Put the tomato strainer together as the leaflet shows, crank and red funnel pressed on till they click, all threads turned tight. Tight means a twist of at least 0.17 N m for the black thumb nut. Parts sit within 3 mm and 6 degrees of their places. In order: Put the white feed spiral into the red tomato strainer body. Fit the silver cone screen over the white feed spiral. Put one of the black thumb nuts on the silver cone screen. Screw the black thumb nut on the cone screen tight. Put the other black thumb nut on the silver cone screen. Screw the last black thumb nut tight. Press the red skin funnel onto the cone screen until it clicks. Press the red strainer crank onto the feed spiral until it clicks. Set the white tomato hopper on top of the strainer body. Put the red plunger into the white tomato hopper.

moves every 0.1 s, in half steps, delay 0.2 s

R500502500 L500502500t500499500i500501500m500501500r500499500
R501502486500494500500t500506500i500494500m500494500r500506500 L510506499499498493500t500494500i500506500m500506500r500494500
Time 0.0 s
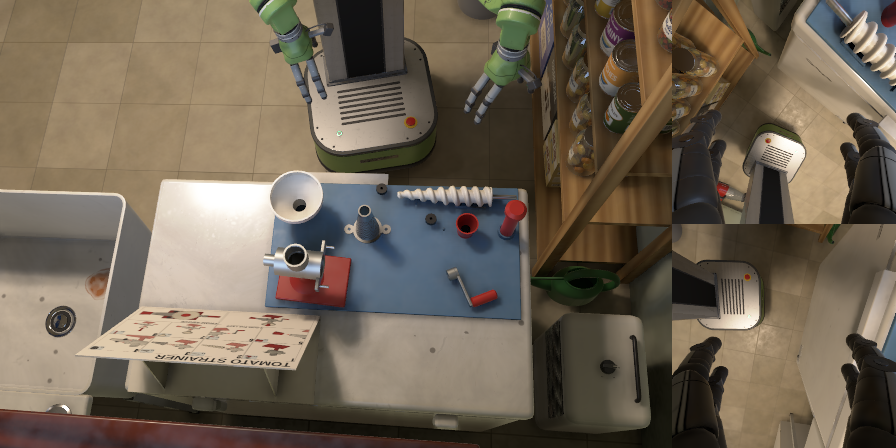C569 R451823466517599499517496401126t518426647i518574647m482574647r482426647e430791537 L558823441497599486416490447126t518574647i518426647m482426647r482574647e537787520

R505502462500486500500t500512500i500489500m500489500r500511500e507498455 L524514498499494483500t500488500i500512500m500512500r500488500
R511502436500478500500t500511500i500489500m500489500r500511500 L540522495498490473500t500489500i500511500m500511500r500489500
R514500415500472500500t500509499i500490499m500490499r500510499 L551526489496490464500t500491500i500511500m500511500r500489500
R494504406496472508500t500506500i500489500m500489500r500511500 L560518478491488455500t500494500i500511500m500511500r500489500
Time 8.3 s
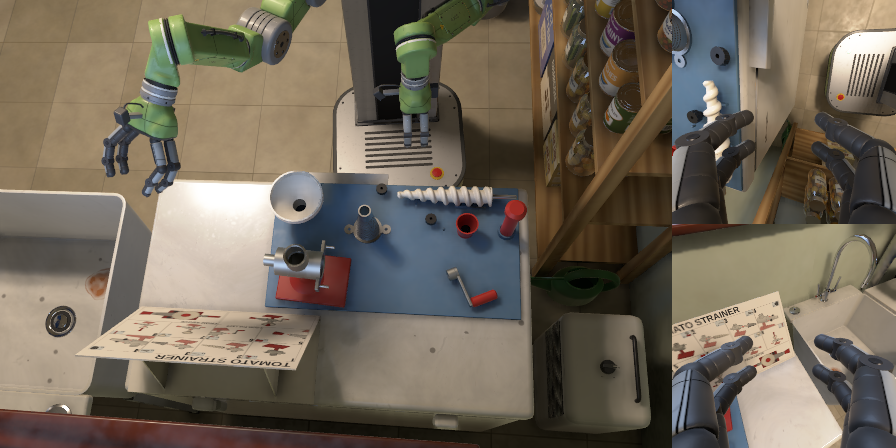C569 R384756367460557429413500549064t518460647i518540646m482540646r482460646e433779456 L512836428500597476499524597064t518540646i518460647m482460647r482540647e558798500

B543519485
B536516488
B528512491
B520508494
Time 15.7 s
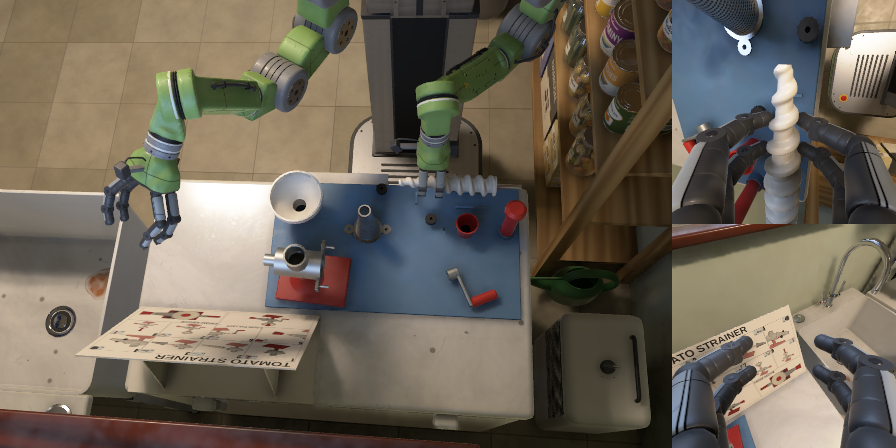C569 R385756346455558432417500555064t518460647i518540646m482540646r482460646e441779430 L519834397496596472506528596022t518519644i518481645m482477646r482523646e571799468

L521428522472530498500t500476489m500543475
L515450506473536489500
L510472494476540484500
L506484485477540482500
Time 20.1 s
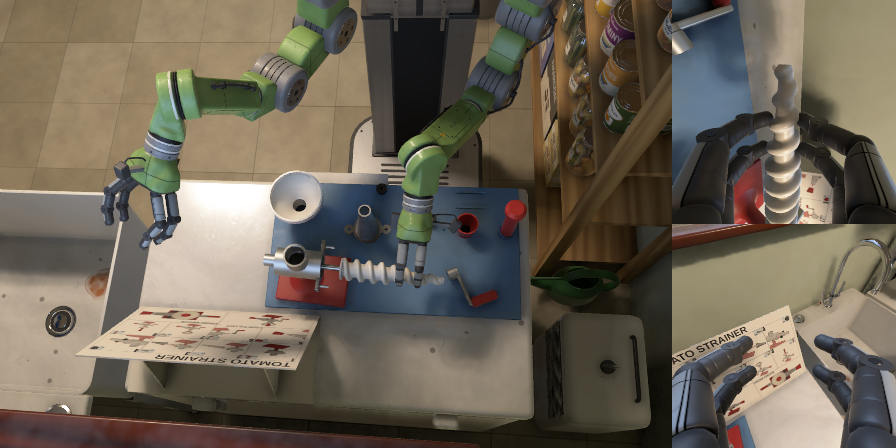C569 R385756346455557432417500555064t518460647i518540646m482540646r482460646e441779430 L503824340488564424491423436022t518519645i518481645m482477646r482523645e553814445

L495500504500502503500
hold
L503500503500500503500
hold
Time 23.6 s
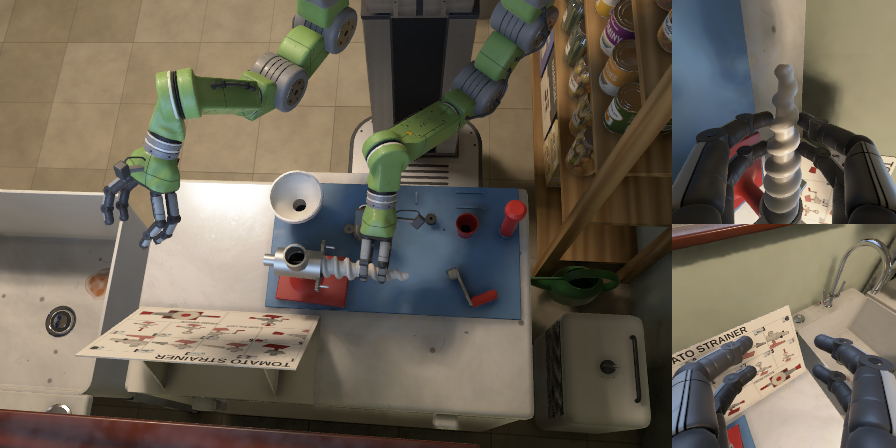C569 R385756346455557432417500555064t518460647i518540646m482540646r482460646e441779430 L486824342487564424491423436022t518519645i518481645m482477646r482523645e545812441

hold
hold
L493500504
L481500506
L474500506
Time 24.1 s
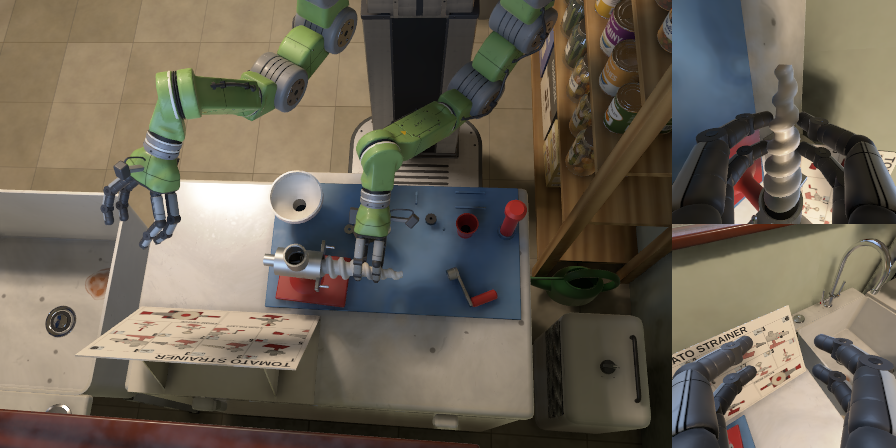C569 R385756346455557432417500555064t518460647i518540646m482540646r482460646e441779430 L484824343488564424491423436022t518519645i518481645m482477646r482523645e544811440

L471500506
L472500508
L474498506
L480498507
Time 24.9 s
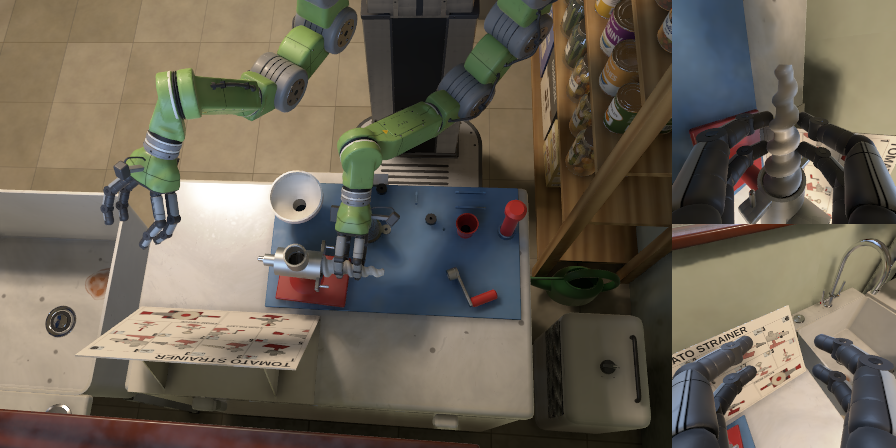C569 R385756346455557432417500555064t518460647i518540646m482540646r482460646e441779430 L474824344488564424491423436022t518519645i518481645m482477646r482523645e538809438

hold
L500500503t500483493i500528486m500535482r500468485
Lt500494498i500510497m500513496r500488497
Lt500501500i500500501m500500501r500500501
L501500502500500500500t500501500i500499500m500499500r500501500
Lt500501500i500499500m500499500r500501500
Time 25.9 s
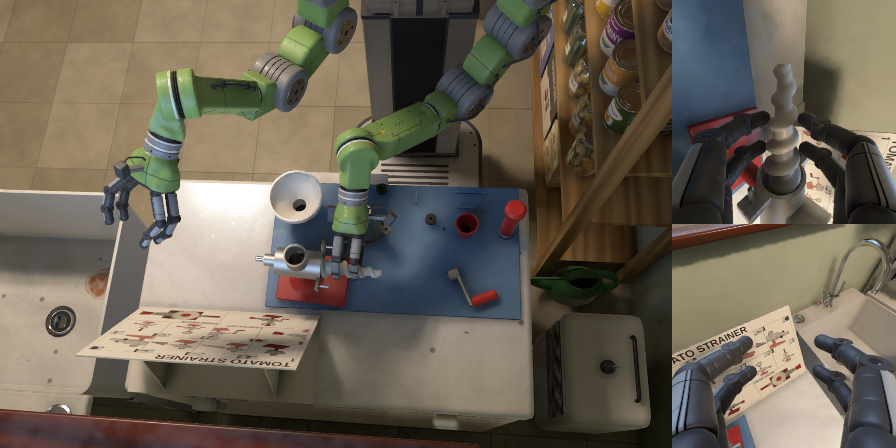C569 R385756346455557432417500555064t518460647i518540646m482540646r482460646e441779430 L473824344488564424491423436028t518522645i518477646m482473647r482526646e537809438

Lt500512501i500487501m500490500
Li500494500m500496500
hold
hold
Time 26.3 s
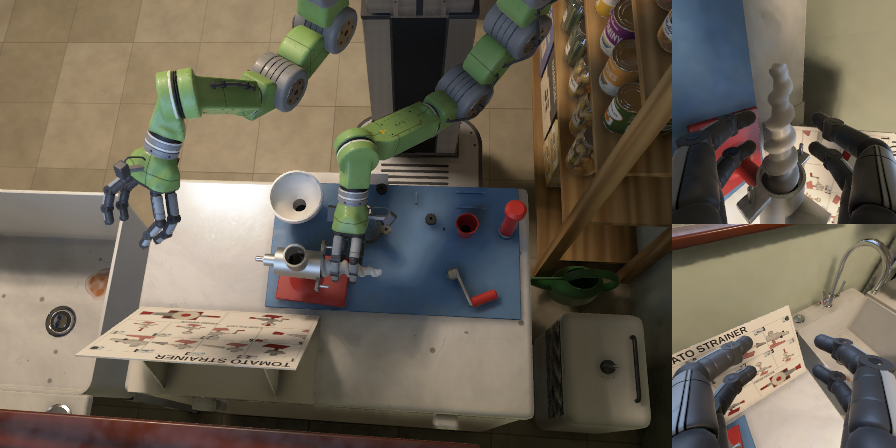C569 R385756346455557432417500555064t518460647i518540646m482540646r482460646e441779430 L473824344487564424491423436060t518537646i518461646m482459646r482538647e537809438

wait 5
L502498506
L505484522
L507468539
L510446552503498503500
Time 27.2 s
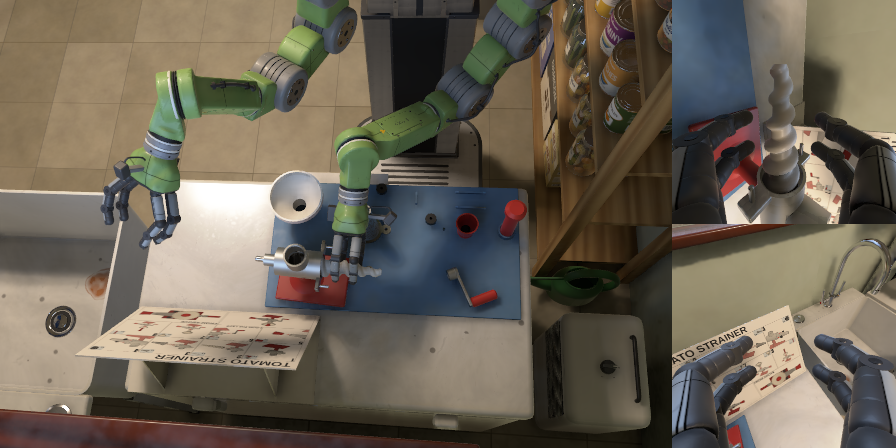C569 R385756346455557432417500555064t518460647i518540646m482540646r482460646e441779430 L473823345488564425491424436064t518539646i518460646m482459646r482539647e537809438

L512430558505496506500
L513410544513490518500
L513402525522482529500
L513426515529478538500
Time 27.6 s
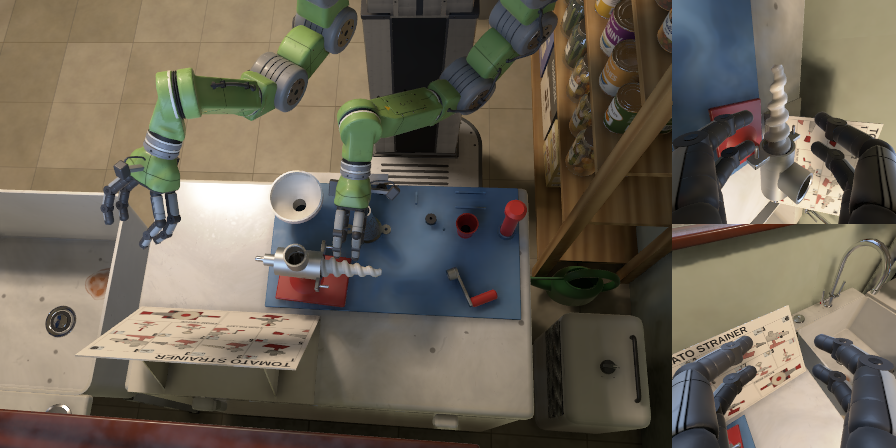C569 R385756346455557432417500555064t518460647i518540646m482540646r482460646e441779430 L475811356486566426495425434064t518539646i518460646m482459646r482539647e539808441

L513462515535476541500
L516490516536476543500
L517502517535476544500
L517510517533476543500
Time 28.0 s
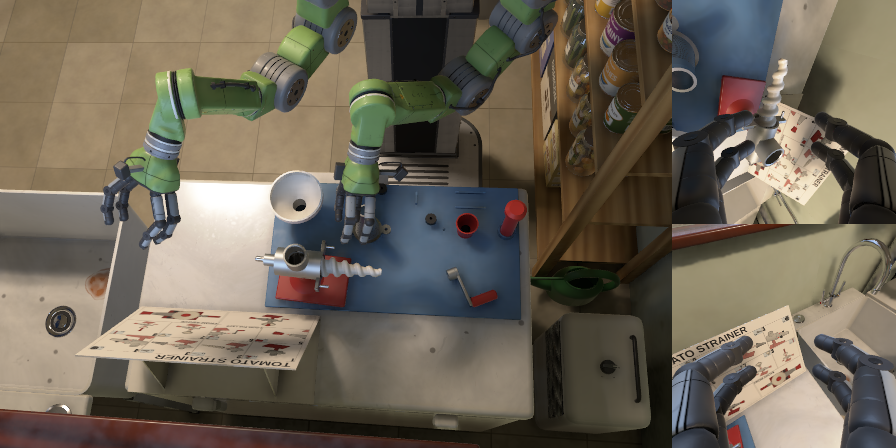C569 R385756346455558432417500555064t518460647i518540646m482540646r482460646e441779430 L477798359478575438525443422064t518540646i518460646m482459646r482540647e536801437

L517512517533476543500
L517514517535474544500
L516514516535474541500
L516514516535474541500
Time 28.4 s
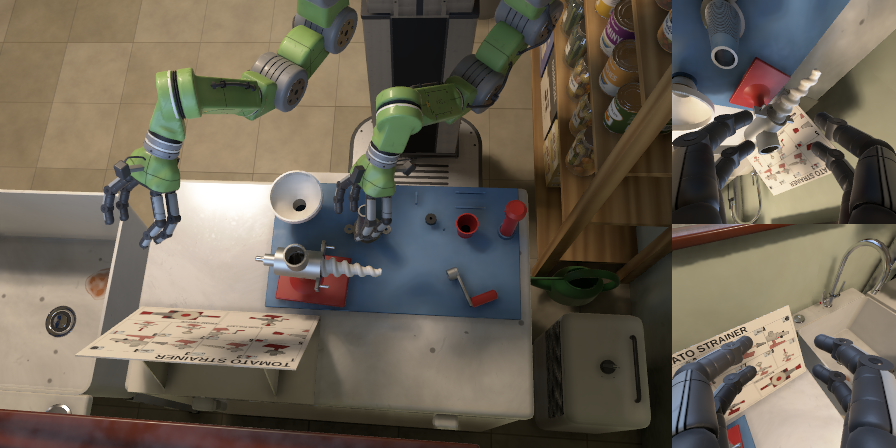C569 R385756346455557432417500555064t518460647i518540646m482540646r482460646e441779430 L480801363461579453556480420064t518540646i518460646m482459646r482540647e544800438

L514514517535474538500
L514514517537472537500
L514512514538472536500
L514512514538470533500
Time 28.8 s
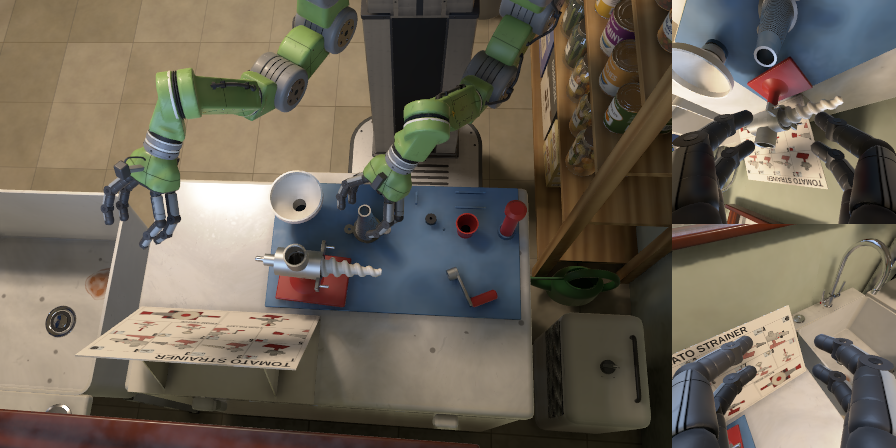C569 R385756346455557432417500555064t518460647i518540646m482540646r482460646e441779430 L482803366448577463570513430064t518540646i518460646m482459646r482540647e549801440

L514514514540470532500
L513514515540470532500e521508519
L513512515538470533500e521510522
L513514515540470532500e520508527
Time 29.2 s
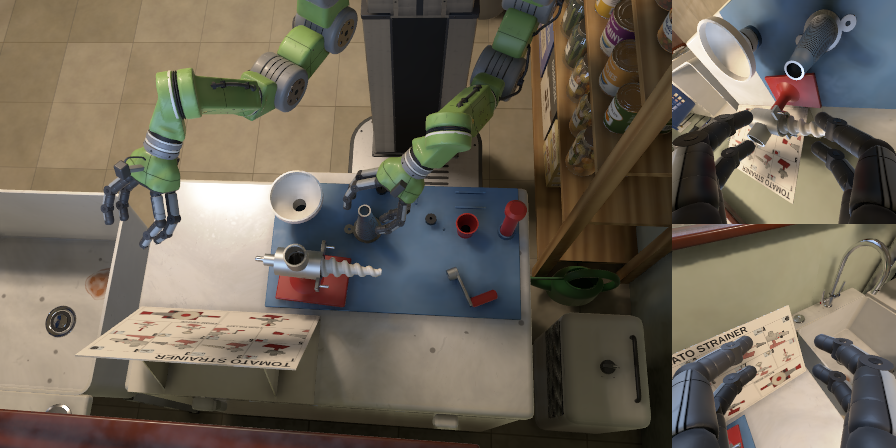C569 R385756346455557432417500555064t518460647i518540646m482540646r482460646e441779430 L485805369437572472575548455064t518540646i518460646m482459646r482540647e555802444

L513512515540470532500e520508530
L513514515540470532500
L514514517540470532500
L513514515540470532500
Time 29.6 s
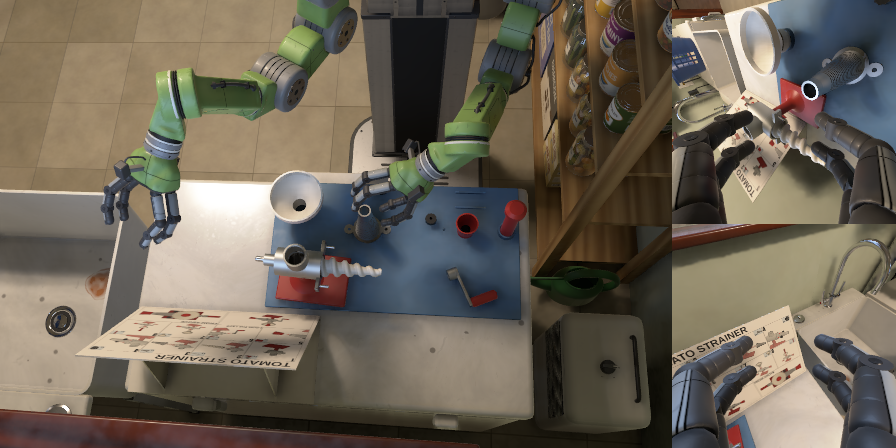C569 R385756346455557432417500555064t518460647i518540646m482540646r482460646e441779430 L487807372427564476567573490064t518540646i518460646m482459646r482540647e559804449

L511514517538472533500
L511514517540472532500
L511514517540472532500
L513514515540472532500
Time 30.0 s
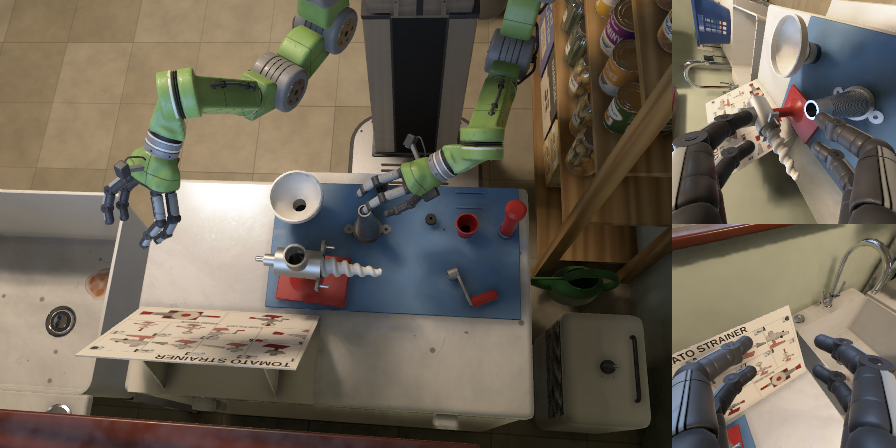C569 R386756346455557432417500555064t518460647i518540646m482540646r482460646e441779430 L489810376418552476547585526064t518540646i518460646m482459646r482540647e562805457

L513514515541472530500
L510514515543472532500
L510514515541472533500
L511512517541472533500
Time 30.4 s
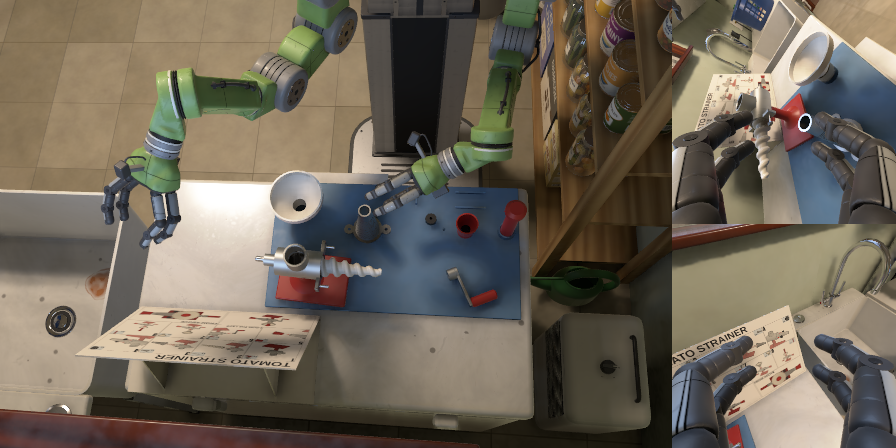C569 R386756346455557432417500555064t518460647i518540646m482540646r482460646e441779430 L491812378413541473519579558064t518540646i518460646m482459646r482540647e565806466

L511514517541474530500
L510514515541474530500
L509514516543472532500
L510520518541472533500
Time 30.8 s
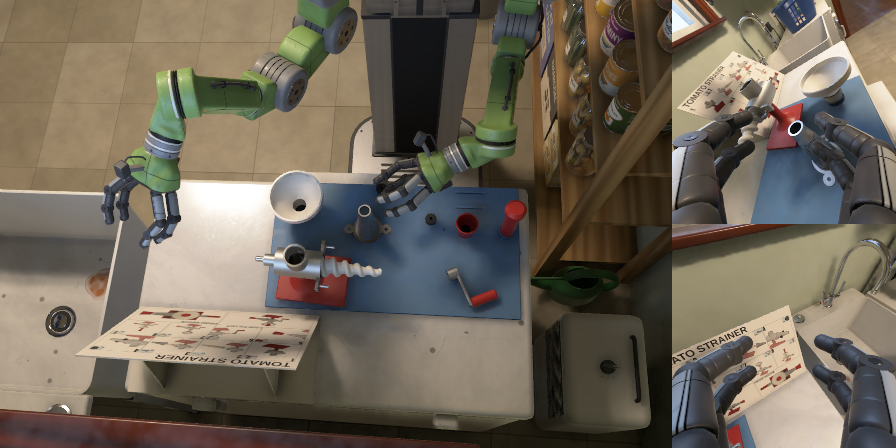C569 R386756346455557432417500555064t518460647i518540646m482540646r482460646e441779430 L493814381411530466489558580064t518540646i518460646m482459646r482540647e567805476

L510530518540474532500
L510548515537476529500
L509562514535476526500
L506572510528482521500
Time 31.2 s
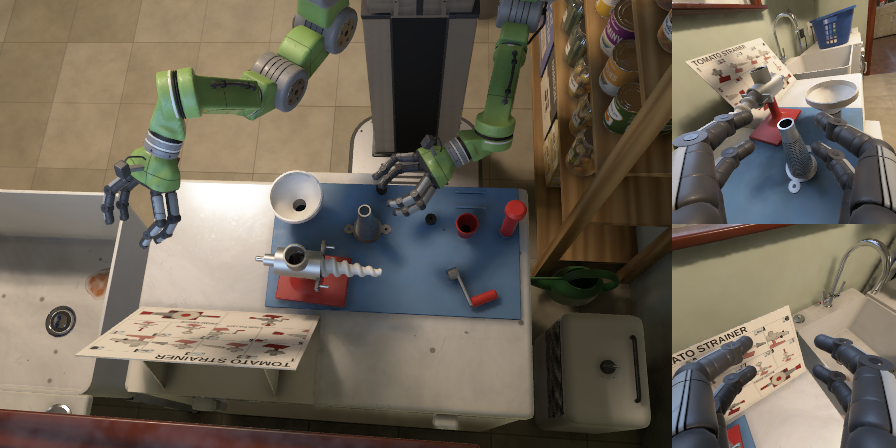C569 R386756346455557432417500555064t518460647i518540646m482540646r482460646e441779430 L495818384413521456462526589064t518540646i518460646m482459646r482540647e570803485

L505572509519486516500
L504558505512490511500
L504540505509494508500
L503522503
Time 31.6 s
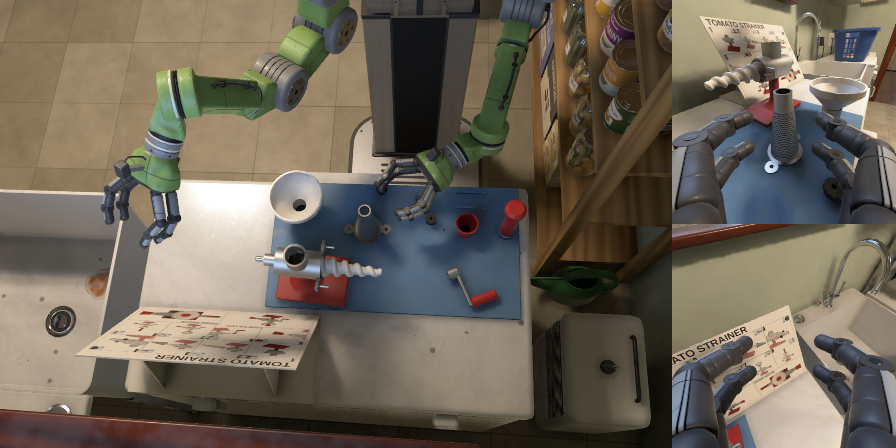C569 R386756346455557432417500555064t518460647i518540646m482540646r482460646e441779430 L497832386416518449449504586064t518540646i518460646m482459646r482540647e573804489

Le505528509
Le506526508
hold
L497500500
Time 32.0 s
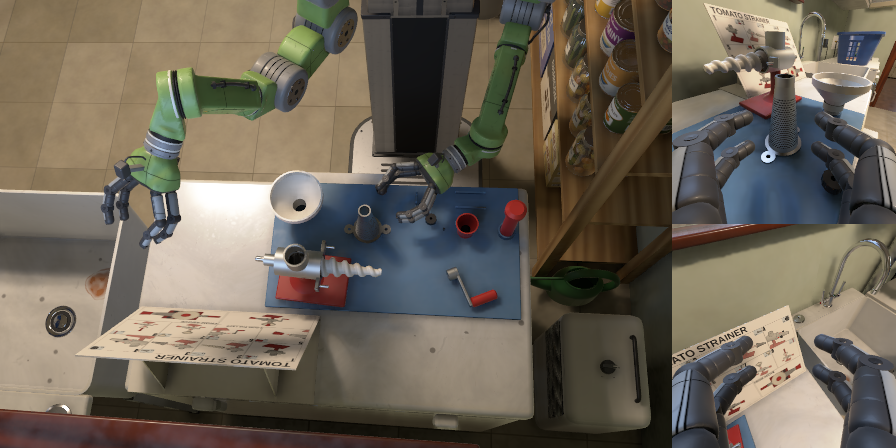C569 R386756346455557432417500555064t518460647i518540646m482540646r482460646e441779430 L497836386416517448447500585064t518540646i518460646m482459646r482540647e573806489

L486502493
L477506485502498499500
L469508482
L466510479
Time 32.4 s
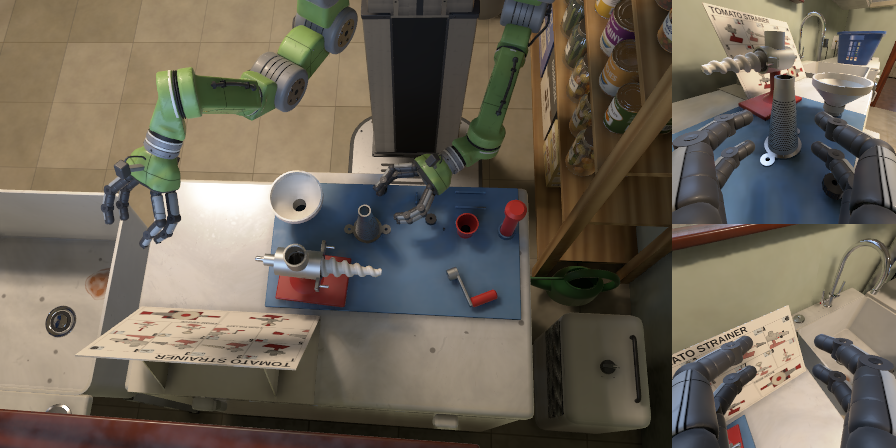C569 R386756346455557432417500555064t518460647i518540646m482540646r482460646e441779430 L495836385416517448447500585064t518540646i518460646m482459646r482540647e573807488

L466510479
L468508480
L471508485
L477506488
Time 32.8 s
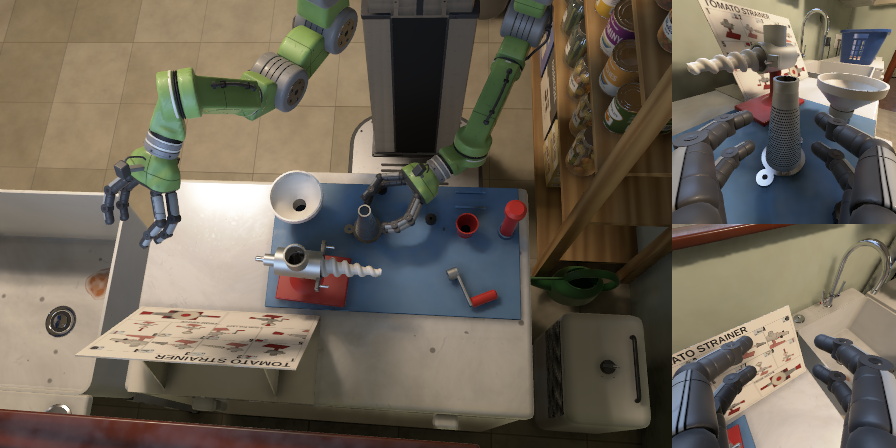C569 R386756346455557432417500555064t518460647i518540646m482540646r482460646e441779430 L488838380417518448447500585064t518540646i518460646m482459646r482540647e574809481

L484504490
L489504493
hold
hold
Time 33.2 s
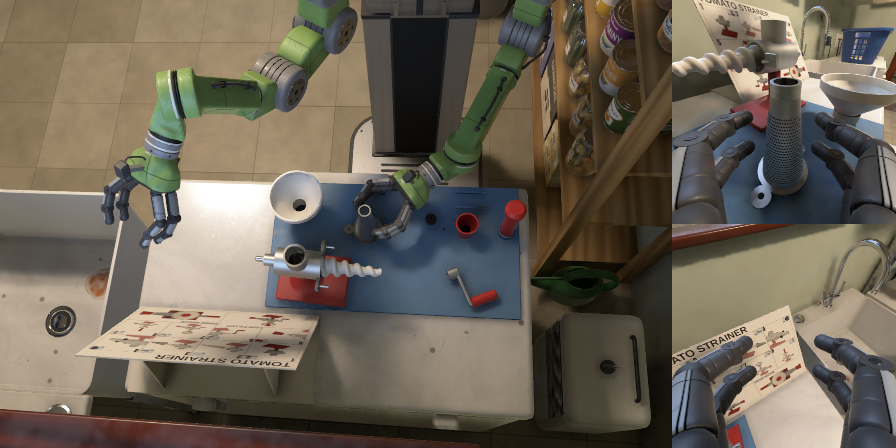C569 R386756346455557432417500555064t518460647i518540646m482540646r482460646e441779430 L483839378417518448447500585064t518540646i518460646m482459646r482540647e573811476

hold
Lt500494500i500506500m500506500r500494500
Lt500489500i500511500m500511500r500489500
Lt500488500i500512500m500512500r500488500
Lt500488500i500512500m500512500r500488500
Lt500495500i500511500m500511500r500495500
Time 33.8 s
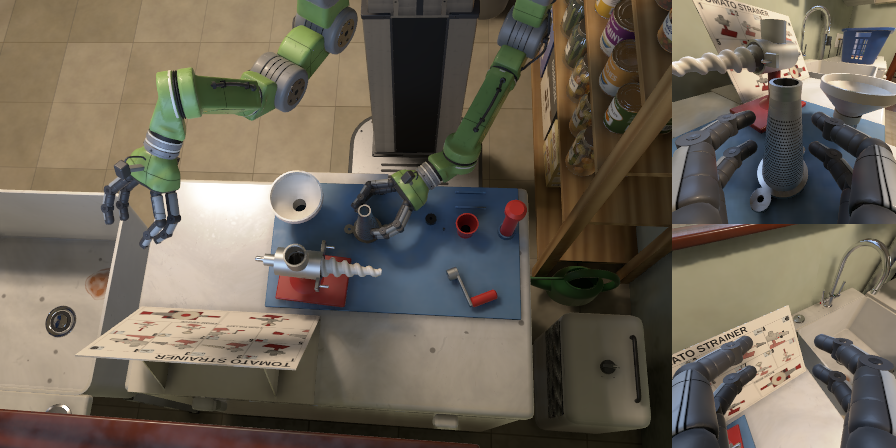C569 R386756346455557432417500555064t518460647i518540646m482540646r482460646e441779430 L483839378417518448447500585054t518534647i518464646m482464646r482535647e573811475

Lt500495500i500504500m500499500r500500499
Lt500501500i500504500r500501499
Lt500488496i500515495m500518494r500480494
Lt500476490i500531486m500535486r500464485
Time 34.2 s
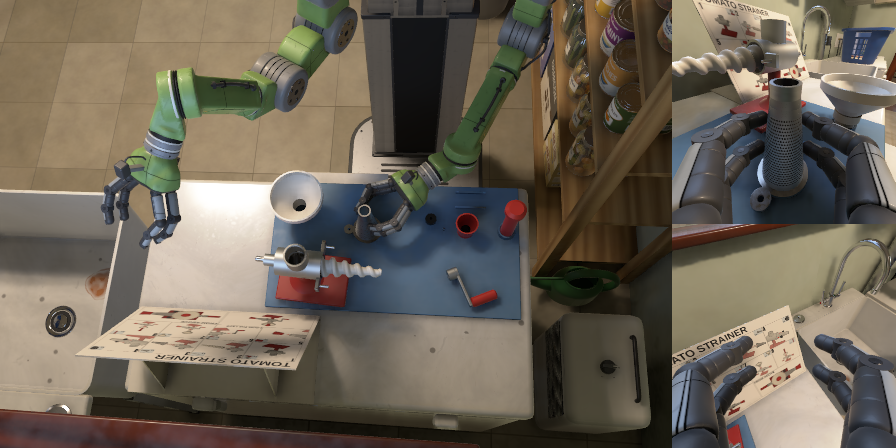C569 R386756346455557432417500555064t518460647i518540646m482540646r482460646e441779430 L483839378417518448447500585033t518525647i518476646m482470647r482529647e573811475

Lt500468484i500541477m500545477r500454476
Lt500470485m500544478r500455477
Lr500456478
hold
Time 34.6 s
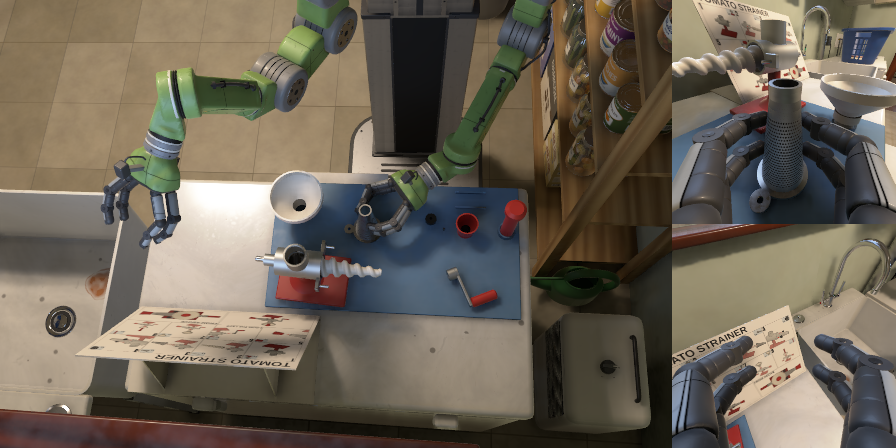C569 R385756346455557432417500555064t518460647i518540646m482540646r482460646e441779430 L483838378417518448447500585027t519521646i518478645m482473646r482526646e573811475

Lt500472486
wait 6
L501502502
L501496502
L501488502
L500476500
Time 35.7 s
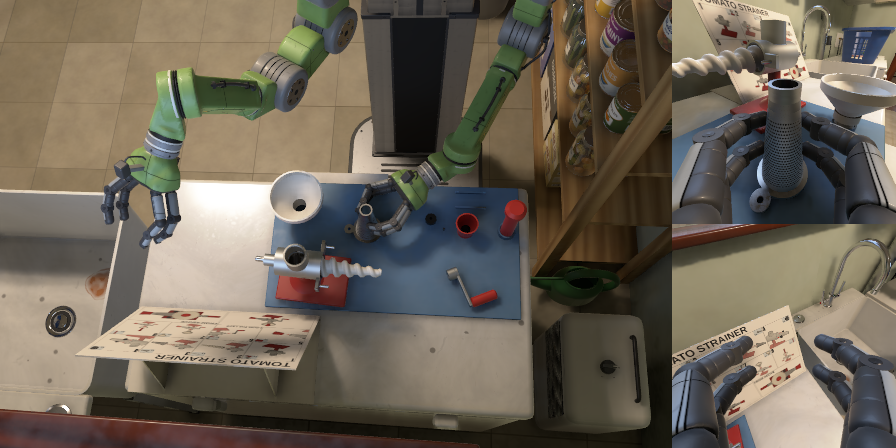C569 R385756346455557432417500555064t518460647i518540646m482540646r482460646e441779430 L483838378417518447447500585027t519521645i518478645m482473646r482526646e573810475

L500470500
L500470500
L501478502
hold
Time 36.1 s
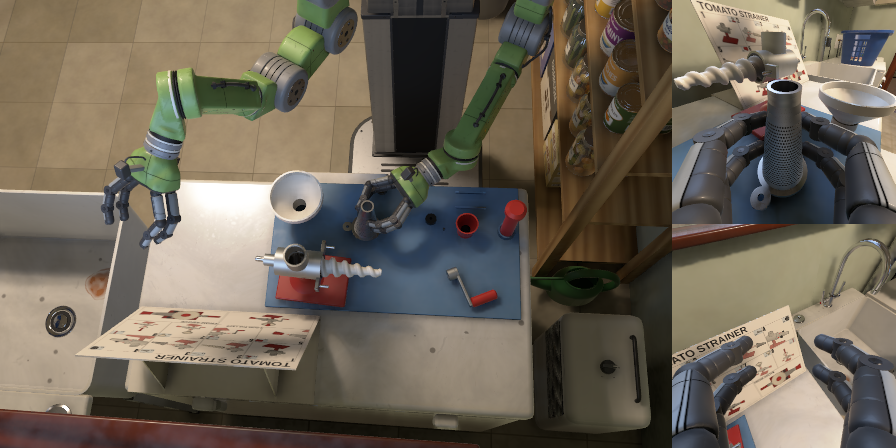C569 R386756346455557432417500555064t518460647i518540646m482540646r482460646e441779430 L483833378417518448447500585026t519520645i518478645m482473646r482526646e573809476

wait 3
L500502500
hold
Lt499473488m500545477
hold
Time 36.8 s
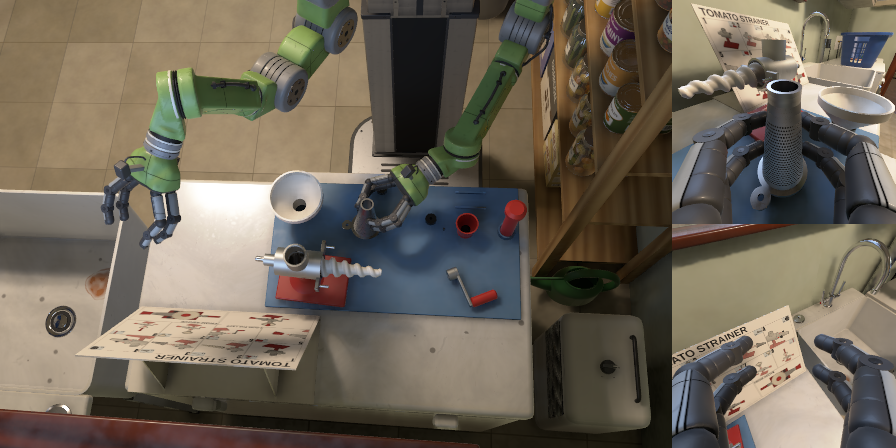C569 R386756346455557432417500555064t518460647i518540646m482540646r482460646e441779430 L483831377417518448447500585026t519520645i518478645m482473646r482526646e573808476

hold
L504500502492502494500
L510500502484504487500
L514500504477506482500
L517498504473508481500
L519498504468510477500
